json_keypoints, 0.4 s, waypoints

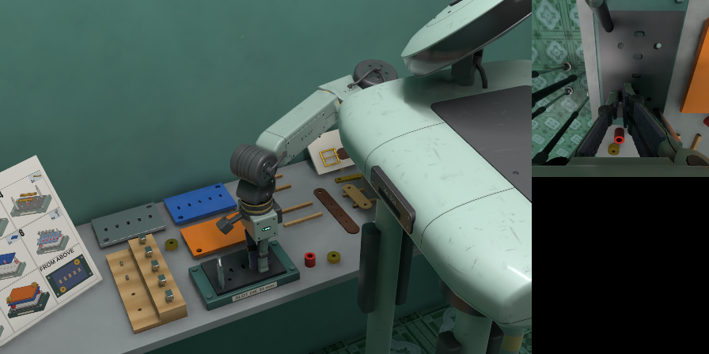R 402 268 829, -1 0 -100, 99 13 -1, 5. Base. Camera -632 519 1774, 80 -21 -57, -29 -96 -5
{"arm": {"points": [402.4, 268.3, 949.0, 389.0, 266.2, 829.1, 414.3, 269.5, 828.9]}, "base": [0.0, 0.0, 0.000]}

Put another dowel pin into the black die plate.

{"arm": {"points": [402.3, 268.2, 949.0, 381.6, 265.2, 829.1, 421.7, 270.5, 828.9]}}
